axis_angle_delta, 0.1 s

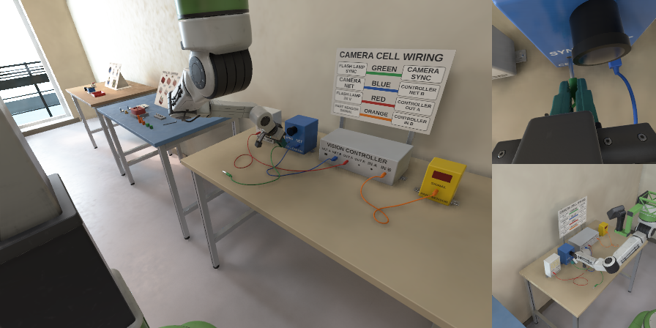R 825 247 56, 61 0 -79, 1 -100 0, 11. Base. Camera -10 -462 595, 55 66 -51, 73 -68 -8

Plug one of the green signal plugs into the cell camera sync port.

position: 0.6 0.0 0.1; gripper: 0.0
base: 0.0 0.0 0.0
